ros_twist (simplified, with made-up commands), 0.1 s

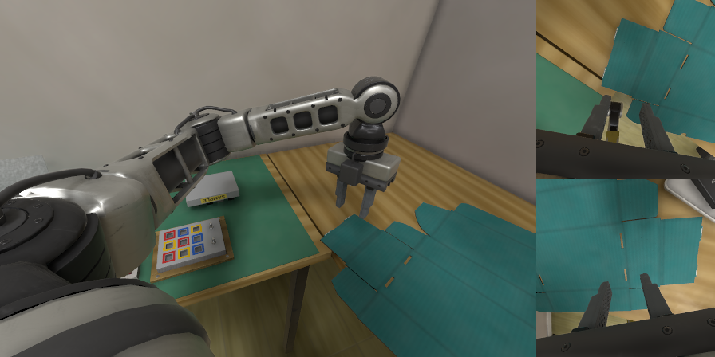R 443 -210 947, 0 9 -100, -4 -100 -9, 40. L 458 150 947, -1 -9 -100, -4 -100 9, 40. Base. Head 43 36. Camera 105 59 1251, 59 55 -59, 68 -74 0

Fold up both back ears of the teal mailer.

right_twist: {linear: {x: 0.001, y: 0.003, z: -0.003}, angular: {x: 0.00, y: 0.00, z: 0.00}}
right_gripper: {position: 0.040}
left_twist: {linear: {x: -0.001, y: 0.004, z: -0.002}, angular: {x: 0.00, y: 0.00, z: 0.00}}
left_gripper: {position: 0.040}
cmd_vel: {linear: {x: 0.174, y: -0.009}, angular: {z: -0.35}}
head: {pan: 0.00, tilt: 0.00}
